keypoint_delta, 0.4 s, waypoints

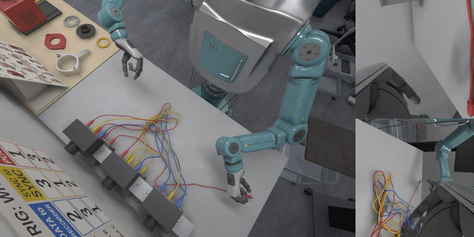R -175 605 435, -22 72 -66, 95 0 -31, 13, tips 15 27 124, 15 67 125, 6 43 74. L 293 702 -35, 75 54 -37, 44 0 90, 11, tips 15 -28 124, 15 -65 125, 7 -43 74. Base. Camera 809, 4 93 37, 100 -4 0

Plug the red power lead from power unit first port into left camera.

R500500500496500501504500499t500499500i500500500m500500500 L530582474510501542518501529t500500500i500500500m500500500
